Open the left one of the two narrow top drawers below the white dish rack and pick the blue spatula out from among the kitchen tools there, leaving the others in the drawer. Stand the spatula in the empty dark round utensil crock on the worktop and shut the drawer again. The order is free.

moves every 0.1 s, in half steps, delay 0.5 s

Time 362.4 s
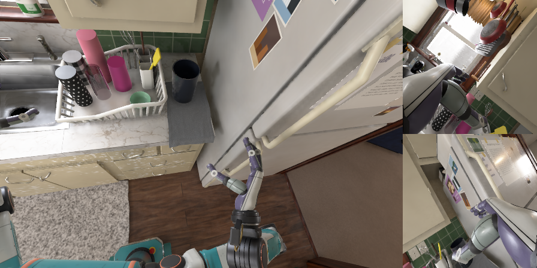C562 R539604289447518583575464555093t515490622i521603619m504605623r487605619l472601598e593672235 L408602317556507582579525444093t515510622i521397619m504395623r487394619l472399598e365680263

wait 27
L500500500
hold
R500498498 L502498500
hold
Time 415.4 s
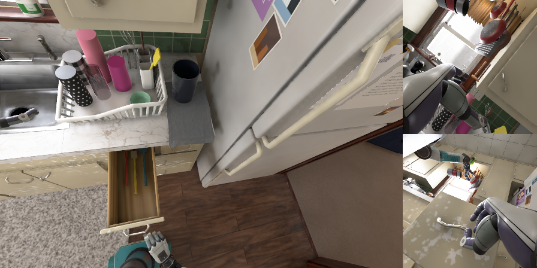C562 R481740237440538571484408536007t517530604i518566605m506538592r491531578l482532570e561680195 L408602317556507582579525444093t515510622i521397619m504395623r487394619l472399598e365667222

R513442551471520512500
R507450558471520512500
R502462562473520510500
R498474564473522510500
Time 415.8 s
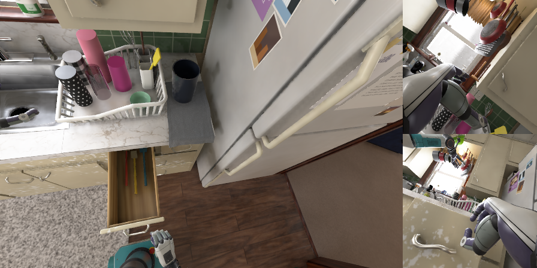C562 R490723241446551567497419559006t517530604i518565605m506537588r491531578l482532570e578664192 L408602317556507582579525444093t515510622i521397619m504395623r487394619l472399598e365667222

R492488569475522509500e485522517
R486498569474522507500e475536519
R482504571474526507500e461550516
R478510567476528507500
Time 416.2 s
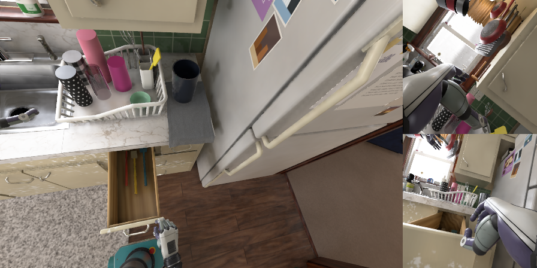C562 R492711253451562561512436575006t517530604i518565605m506537587r491531578l482532570e583658195 L408602317556507582579525444093t515510622i521397619m504395623r487394619l472399598e365667222

R474514566478528505500
R470518562478530505500
R465518556480530505500
R463520550480530503500
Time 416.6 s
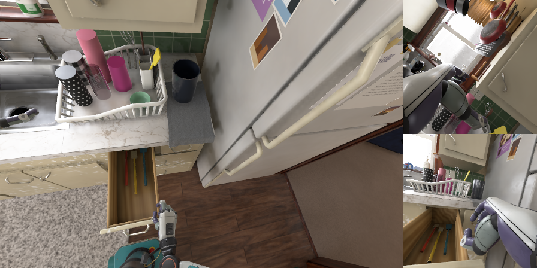C562 R490710268456571556530453583006t517530604i518565605m506537587r491531578l482532570e577665198 L408602317556507582579525444093t515510622i521397619m504395623r487394619l472399598e365667222

R463522546480532501500
R464524542482532499500
R464526538482532499500
R464526536482532499500
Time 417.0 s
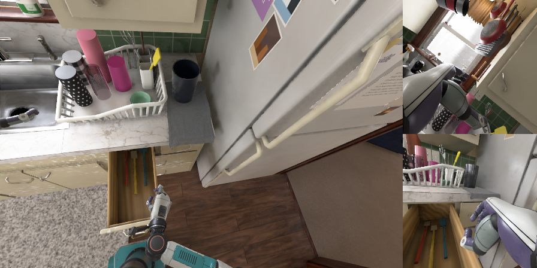C562 R485713280463577552548467582006t517530604i518565605m506537587r491531578l482532570e566676201 L408602317556507582579525444093t515510622i521397619m504395623r487394619l472399598e365667222

R464528532482532501500
R464530530482532501500
R466532530482532499500
R468534532480530497500
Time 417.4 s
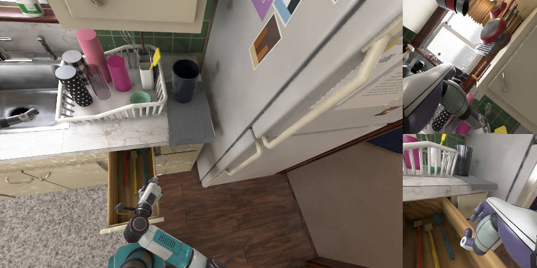C562 R477719292476584548569480570006t517530604i518565605m506537587r491531578l482532570e538691208 L408602317556507582579525444093t515510622i521397619m504395623r487394619l472399598e365667222

R476540531480530497500
R486546531478530499500e433484554
R500556532478528499500e456476569
R510564533478526499500e472472576
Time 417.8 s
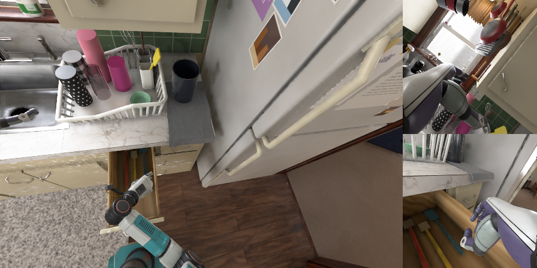C562 R470725298485590541582489556006t517530604i518565605m506537587r491531578l482532570e521694213 L408602317556507582579525444093t515510622i521397619m504395623r487394619l472399598e365667222

R518572529480522499500e482470571
R517570521486516499500e487472561
R513556513492510500500e492478543
R506538506e496486526
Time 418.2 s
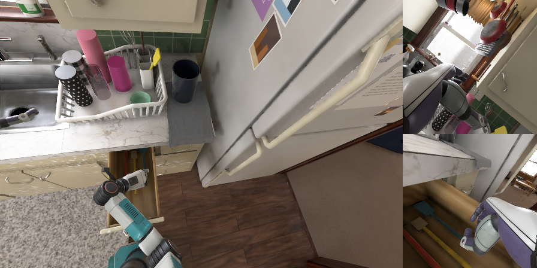C562 R465735305494596529593494536006t517530604i518565605m506537587r491531578l482532570e503692224 L408602317556507582579525444093t515510622i521397619m504395623r487394619l472399598e365667222

R502518502e499494512
hold
hold
hold
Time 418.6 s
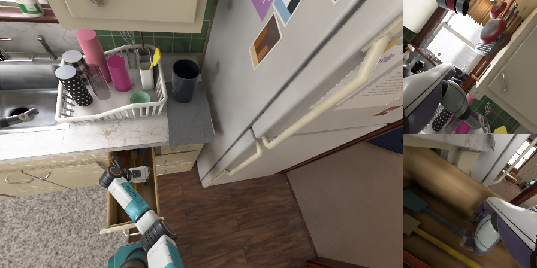C562 R468750311499599516598497521006t517530604i518565605m506537587r491531578l482532570e498686239 L408602317556507582579525444093t515510622i521397619m504395623r487394619l472399598e365667222

hold
hold
hold
hold
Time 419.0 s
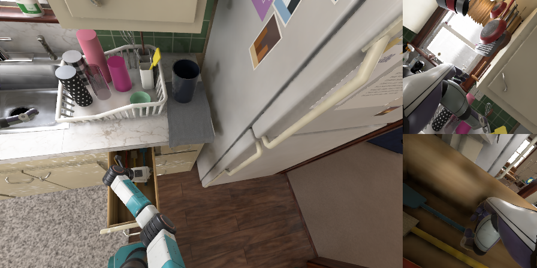C562 R468755311499599514598498519005t517530604i518565605m506537587r491531578l482532570e497684242 L408602317556507582579525444093t515510622i521397619m504395623r487394619l472399598e365667222

hold
hold
Ri500501500
Ri500501499
hold
hold
R500498500i500502500
hold
hold
Ri499502501
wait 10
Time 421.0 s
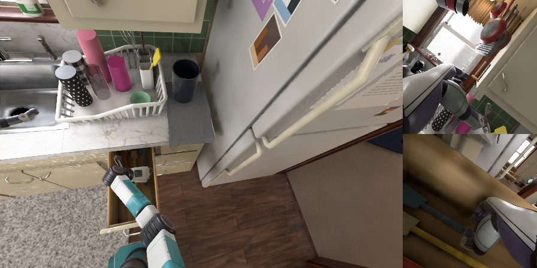C562 R468755311499599514598498519006t517530604i518566605m506537587r491531578l482532570e497684242 L408602317556507582579525444093t515510622i521397619m504395623r487394619l472399598e365667222

hold
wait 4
R500518498494500500500i500501501
R498536500490500499500e475484521
R498544506e466476528
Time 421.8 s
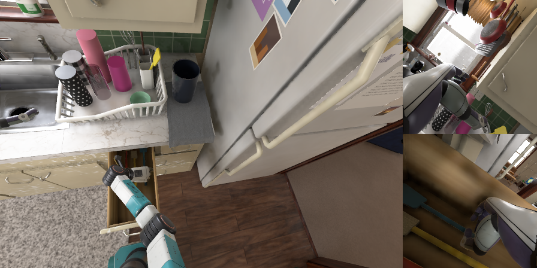C562 R468755311499599514598498519006t517530604i518566605m506537587r491531578l482532570e497684242 L408602317556507582579525444093t515510622i521397619m504395623r487394619l472399598e365667222

R497538512496500500500i500499500e459472524
R497528510i500499499
R498518506
R500508504
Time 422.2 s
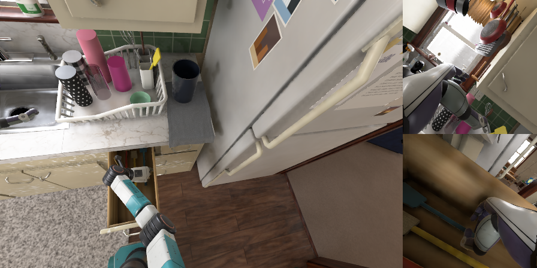C562 R468757311499599513598498519006t517530604i518566605m506537587r491531578l482532570e496683243 L408602317556507582579525444093t515510622i521397619m504395623r487394619l472399598e365667222

R500506500
Rt501502501i500497501
Rt501504501i500496500
hold
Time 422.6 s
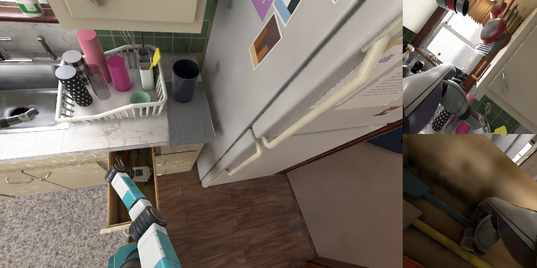C562 R468766313500600509598498519006t517530604i518565605m506536587r491531578l482532570e486677249 L408602317556507582579525444093t515510622i521397619m504395623r487394619l472399598e365667222

Ri500496500
Rt501502501i500496500
Rt501502501i500496500
Rt501502501i500498500
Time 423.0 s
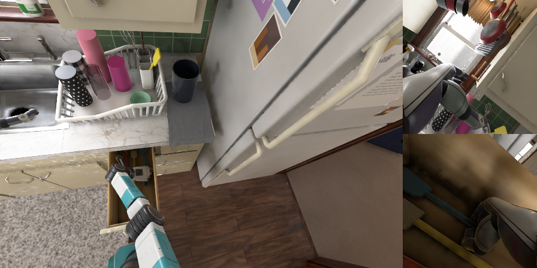C562 R468766314500600509598498519005t516531603i518565604m506536587r491531578l482532570e486676249 L408602317556507582579525444093t515510622i521397619m504395623r487394619l472399598e365667222

Rt502507497i502492496m500499498r500500498l500500499
Rt503516491i504484489m500498496r500499496l501499497
Rt504522485i505479482m500498496l502499496
R502498498m500498496r500499496l502499496
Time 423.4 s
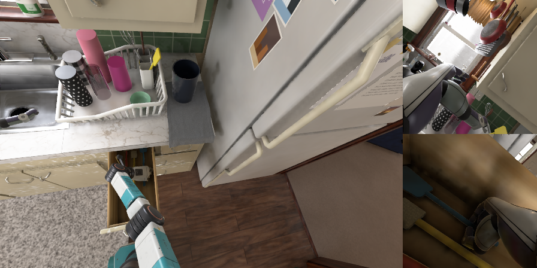C562 R467766314500600509598498519000t517535603i519560604m506536587r491531578l482532570e486676249 L408602317556507582579525444093t515510622i521397619m504395623r487394619l472399598e365667222

R502488496t503523485i505479483m500498496r500499496l502500496
R503476490t503523484m500498496r500499496l501499496
R505466484i505480484m500499496r500499496l501499496
R505466480t504523481m500499496r500499496l501499496
R503466484m500499496r500499496
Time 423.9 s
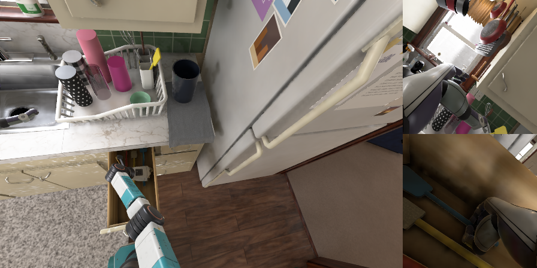C562 R467766314500600509598499519000t518537602i519557603m506535584r492530576l482531568e486676249 L408602317556507582579525444093t515510622i521397619m504395623r487394619l472399598e365667222

R501474490m500499496r500499496l501500498
Rm501499496r500499496l500501498
hold
Rm500500497r500500496l500501499
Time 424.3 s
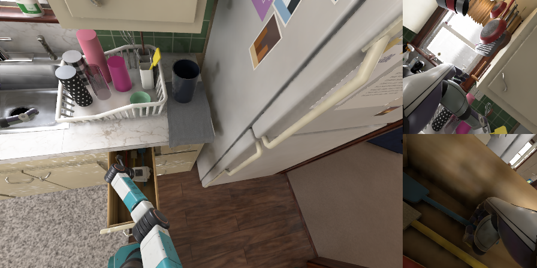C562 R468762312500600508598498519000t517538604i519556602m506533580r492529572l483530563e492681246 L408602317557507582579525444093t515510622i521397619m504395623r487394619l472399598e365667222

hold
hold
Rt503523480i505480484m500501498r500501498l500500499
hold
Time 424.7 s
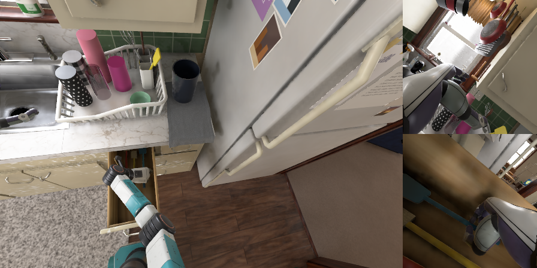C562 R469757309500600508598498519000t518538604i519556603m507532574r492528568l484530558e496683243 L408602317556507582579525444093t515510622i521397619m504395623r487394619l472399598e365667222

hold
hold
hold
hold
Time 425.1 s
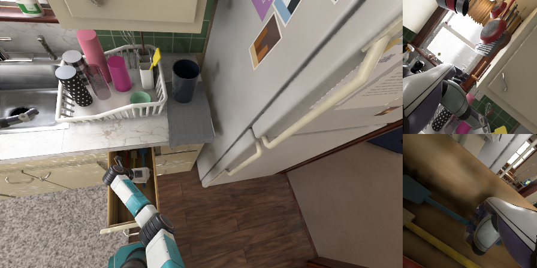C562 R468757309500600508598498519000t518538604i519556603m507532572r492528565l483531557e496683243 L408602317556507582579525444093t515510622i521397619m504395623r487394619l472399598e365667222

hold
hold
hold
hold
hold
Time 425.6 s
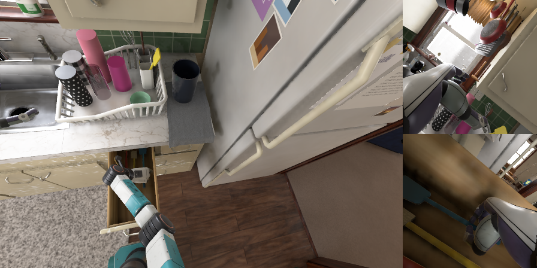C562 R468757309500600508598498519000t517538604i519556603m507533570r492529564l483531556e496683243 L408602317556507582579525444093t515510622i521397619m504395623r487394619l472399598e365667222

hold
hold
Rt504523479i505480485m500500499r499500498
hold
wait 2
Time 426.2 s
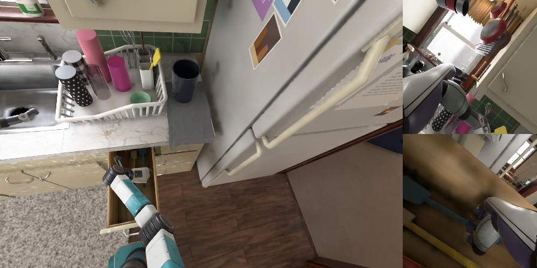C562 R468757309500600508598498519000t517538604i519556603m507533570r492529564l483531556e496683243 L408602317556507582579525444093t515510622i521397619m504395623r487394619l472399598e365667222

hold
hold
hold
Rt503523478l501500501
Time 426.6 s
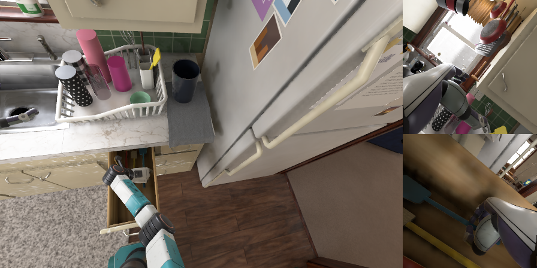C562 R468757309500600508598498519000t518538604i519556603m507533570r492529564l483531556e496683243 L408602317556507582579525444093t515510622i521397619m504395623r487394619l472399598e365667222

hold
hold
hold
hold
hold
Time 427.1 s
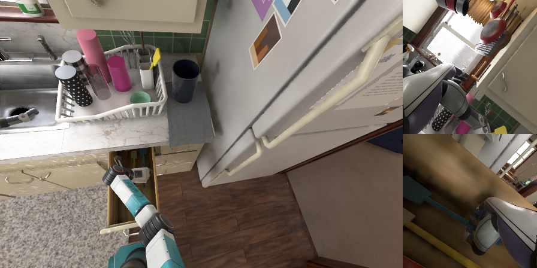C562 R468757309500600508598498519000t518538604i519556603m507533570r492529564l483531556e496683243 L408602317556507582579525444093t515510622i521397619m504395623r487394619l472399598e365667222

hold
hold
hold
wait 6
Rt503523477i504480486
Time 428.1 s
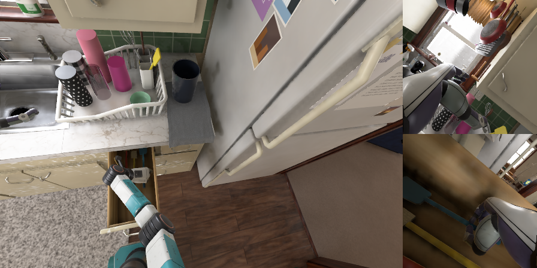C562 R468757309500600508598498519000t517538604i519557603m507533570r492529564l483531556e496683243 L408602317556507582579525444093t515510622i521397619m504395623r487394619l472399598e365667222

hold
hold
hold
hold
hold
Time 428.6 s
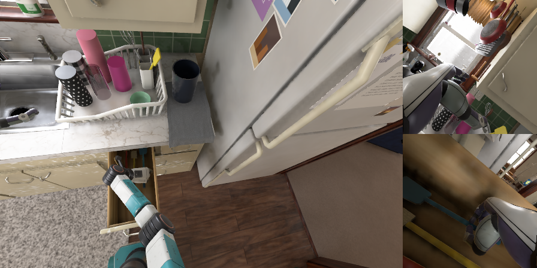C562 R468757309500600508598498519000t517538604i519557603m507533570r492529564l483531556e496683243 L408602317556507582579525444093t515510622i521397619m504395623r487394619l472399598e365667222

hold
hold
hold
hold
hold
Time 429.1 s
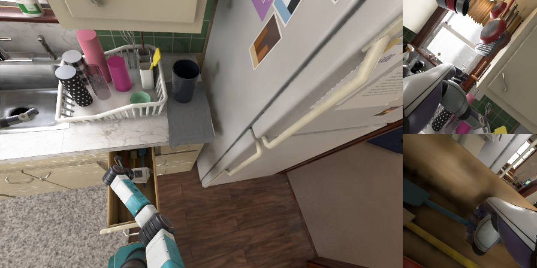C562 R468757309500600508598498519000t517538604i520556603m507533570r492529564l483531556e496683243 L408602317556507582579525444093t515510622i521397619m504395623r487394619l472399598e365667222

hold
hold
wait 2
Rt504524476i504481487
hold
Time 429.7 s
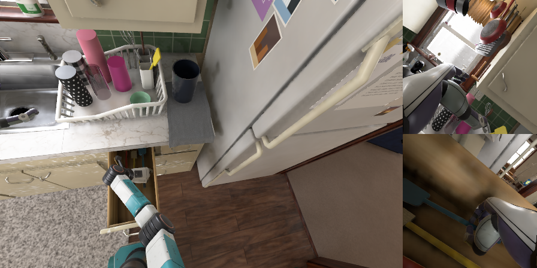C562 R468757309500600508598498519000t517538604i520556603m507533570r492529564l483531556e496683243 L408602317556507582579525444093t515510622i521397619m504395623r487394619l472399598e365667222

hold
hold
hold
hold
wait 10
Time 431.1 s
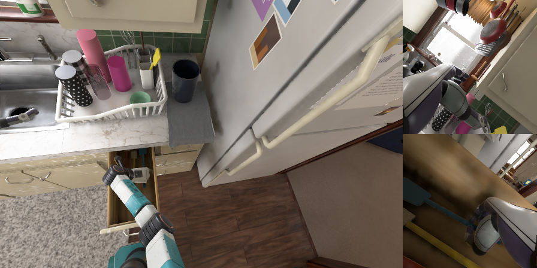C562 R468757309500600508598498519000t517538604i519556603m507533570r492529564l483531556e496683243 L408602317556507582579525444093t515510622i521397619m504395623r487394619l472399598e365667222

hold
hold
hold
Rt504524475i504482488
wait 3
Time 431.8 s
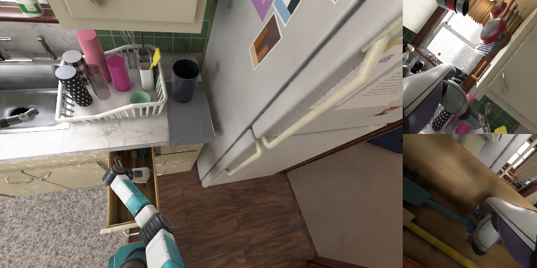C562 R468757309500600508598498519000t517538604i519556603m507533570r492529564l483531556e496683243 L408602317556507582579525444093t515510622i521397619m504395623r487394619l472399598e365667222

hold
hold
hold
hold
hold
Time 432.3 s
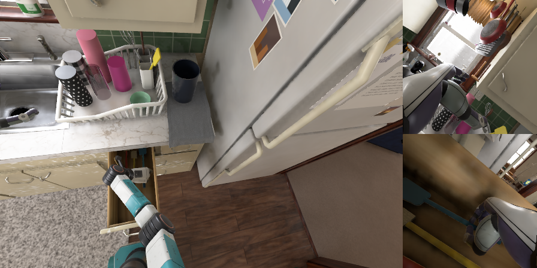C562 R468757309500600508598498519000t517538604i519557603m507533570r492529564l483531556e496683243 L408602317556507582579525444093t515510622i521397619m504395623r487394619l472399598e365667222

hold
hold
hold
hold
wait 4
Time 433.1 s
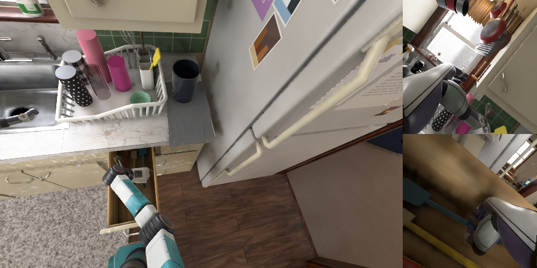C562 R468757309500600508598498519000t517538604i519557603m507533570r492529564l483531556e496683243 L408602317556507582579525444093t515510622i521397619m504395623r487394619l472399598e365667222

hold
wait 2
Rt504524474i504482489
hold
hold
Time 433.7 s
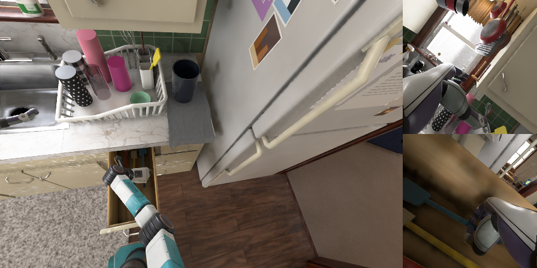C562 R468757309500600508598498519000t517538604i519557603m507533570r492529564l483531556e496683243 L408602317556507582579525444093t515510622i521397619m504395623r487394619l472399598e365667222

hold
hold
hold
hold
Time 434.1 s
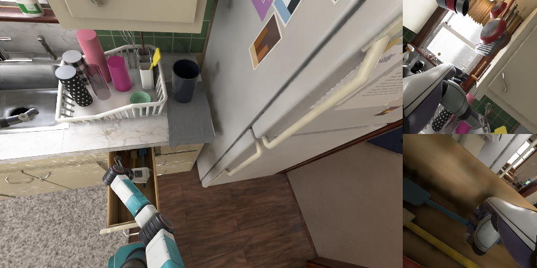C562 R468757309500600508598498519000t517538604i519557603m507533570r492529564l483531556e496683243 L408602317556507582579525444093t515510622i521397619m504395623r487394619l472399598e365667222

hold
hold
hold
hold
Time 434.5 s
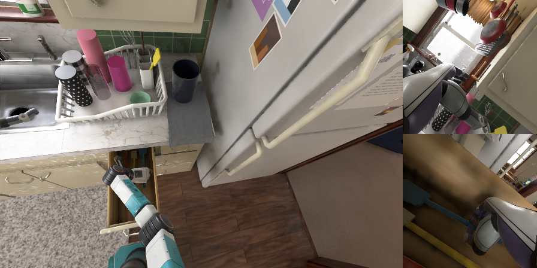C562 R468757309500600508598498519000t517537603i519557604m507533570r492529564l483531556e496683243 L408602317556507582579525444093t515510622i521397619m504395623r487394619l472399598e365667222

hold
hold
hold
hold
hold
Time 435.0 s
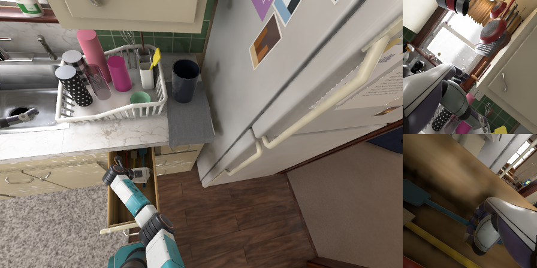C562 R468757309500600508598498519000t517537603i519557604m507533570r492529564l483531556e496683243 L408602317556507582579525444093t515510622i521397619m504395623r487394619l472399598e365667222

hold
hold
hold
hold
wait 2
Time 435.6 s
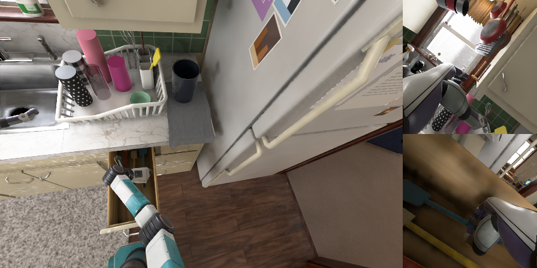C562 R468757309500600508598498519000t517537603i519557604m507533570r492529564l483531556e496683243 L408602317556507582579525444093t515510622i521397619m504395623r487394619l472399598e365667222

hold
hold
hold
hold
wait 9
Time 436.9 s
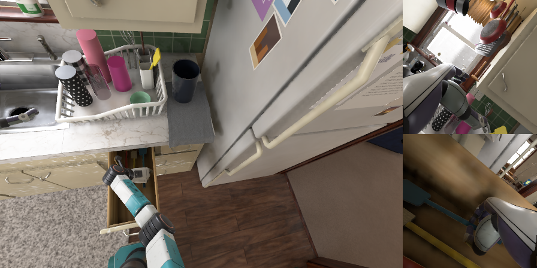C562 R468757309500600508598498519000t517537603i519557604m507533570r492529564l483531556e496683243 L408602317556507582579525444093t515510622i521397619m504395623r487394619l472399598e365667222

hold
hold
hold
hold
hold
